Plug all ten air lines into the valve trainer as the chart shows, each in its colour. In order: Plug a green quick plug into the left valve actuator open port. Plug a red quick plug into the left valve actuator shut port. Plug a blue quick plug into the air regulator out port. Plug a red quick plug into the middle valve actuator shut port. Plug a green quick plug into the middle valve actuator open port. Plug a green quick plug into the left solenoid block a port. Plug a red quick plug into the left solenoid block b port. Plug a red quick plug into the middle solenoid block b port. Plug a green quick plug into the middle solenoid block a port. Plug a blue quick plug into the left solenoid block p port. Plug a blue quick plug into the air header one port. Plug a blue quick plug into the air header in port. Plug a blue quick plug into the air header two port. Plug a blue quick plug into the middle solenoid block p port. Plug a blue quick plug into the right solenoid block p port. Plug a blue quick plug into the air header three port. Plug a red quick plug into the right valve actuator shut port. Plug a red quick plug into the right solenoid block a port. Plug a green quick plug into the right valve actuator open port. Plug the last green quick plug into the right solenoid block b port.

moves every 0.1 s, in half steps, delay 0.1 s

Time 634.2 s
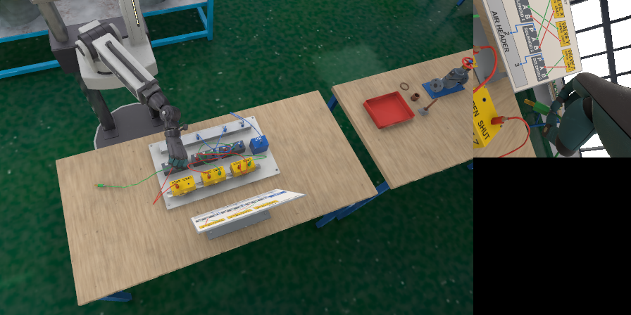C565 R459808375469572438568471433000t517538605i519555603m507533572r492529565l483531558e435776442

R523536500485472535500i501495497
R523538494485472535500
R524538489485472535500
R524540485485472535500
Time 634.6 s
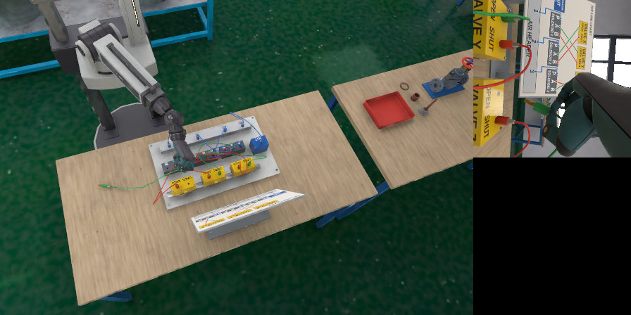C565 R464815374467555424586485452000t517538605i519555603m507533572r492529565l483531558e438784442

R526538482487474530500t501507496m500500499r500500498
R522538479491480522500t501506497
R517534481493486517500t501507496l501500500
R508520487t501506497m500500499
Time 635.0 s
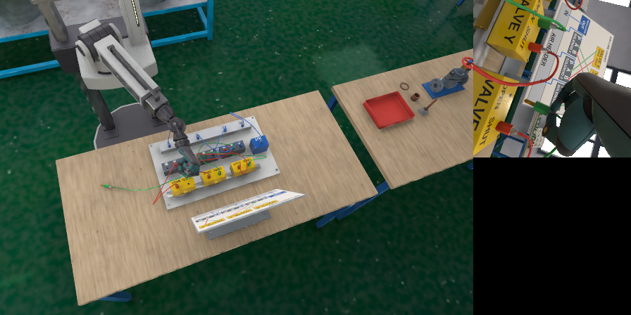C565 R469823370469543415594499466000t517538605i519555603m507533571r492529565l483531558e441792438

R500506494499498503500t501505497m500500501
Rl501500501
R497500499
R499500498m500500501r499500499l501500502
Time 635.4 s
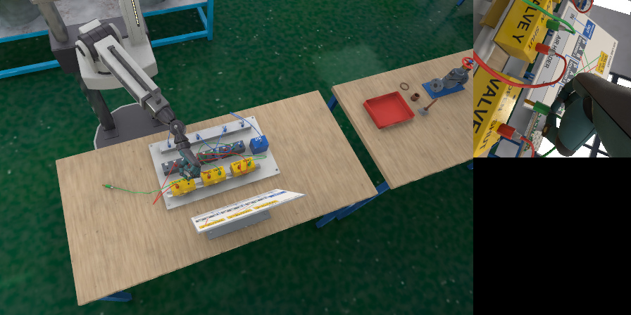C565 R469823370470542414594500467000t517538605i519555603m507533572r492529565l483531557e441793438

hold
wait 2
R497500497
hold
R497500499
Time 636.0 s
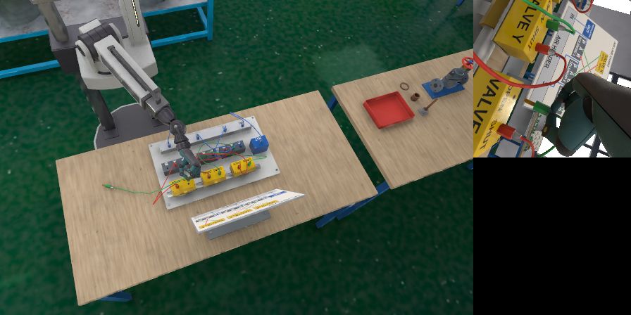C565 R469823370470542414594500467000t517538605i519555603m507532572r492529565l483531558e441793438

hold
hold
R497504497497500499500
R496510495493500498500
R496516495489500498500
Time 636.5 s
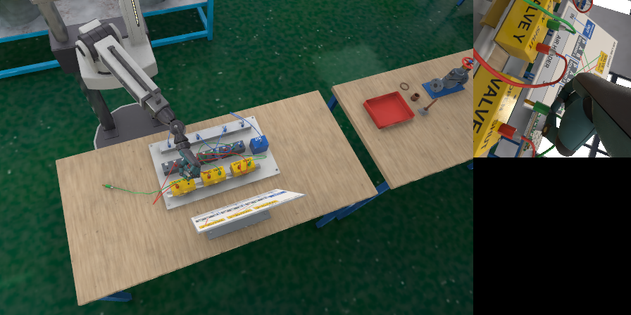C565 R469824370470540413594499467000t517538605i519555603m507533572r492529565l483531558e440795438

R499516496487500498500
R499516496491500499500
R499512498
R499512498
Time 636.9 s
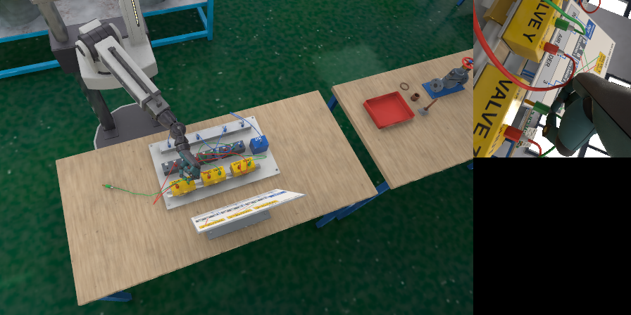C565 R469827369470535411594496467000t517538605i519555603m507533572r492529565l483531558e440800439

R499510498
R499508498
R498506501
R498504501
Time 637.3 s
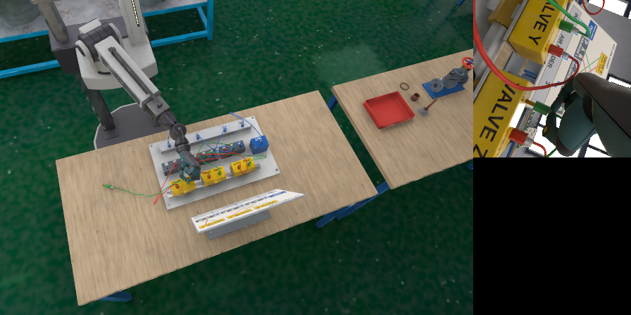C565 R469829370470535411594496467000t517538605i519555603m507533572r492529565l483531558e440801439

R500504500
R500506500
R499508498
Rt501506497
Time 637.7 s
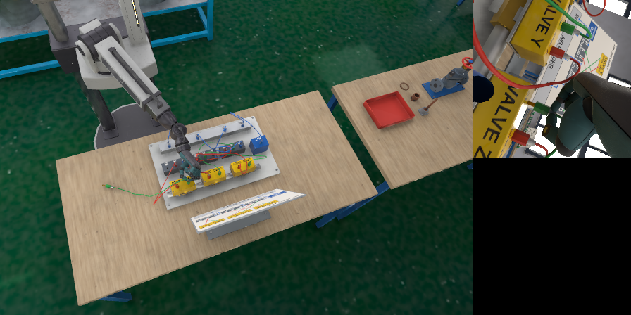C565 R469830370470535411594496467000t517538604i519555603m507533572r492529565l483531558e441802439

Ri501494497m500500499l501500500
Rt502508496i502494496r500500498
Rt502509495i502493495m500500498
Ri501492495
